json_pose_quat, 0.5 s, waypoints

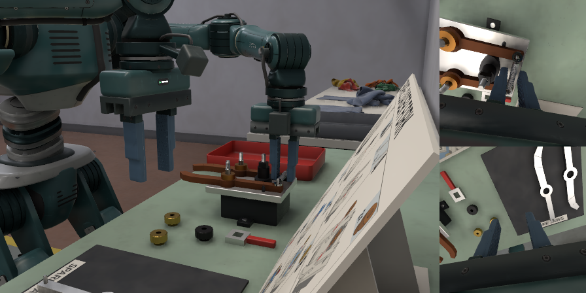R 453 -267 152, -1 0 -100, -16 -99 0, 41. L 557 -13 79, -1 -1 -100, 100 -1 -1, 17. Base. Camera 727 -672 294, -40 89 -24, 91 40 -2
{"right": {"position": [0.453, -0.267, 0.152], "rotation": [0.001, 0.997, -0.079, -0.004], "gripper": 0.041}, "left": {"position": [0.557, -0.013, 0.079], "rotation": [0.000, 0.710, 0.705, -0.006], "gripper": 0.017}, "base": [0.000, 0.000, 0.000]}

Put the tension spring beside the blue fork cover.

{"left": {"position": [0.557, -0.013, 0.080], "gripper": 0.000}}
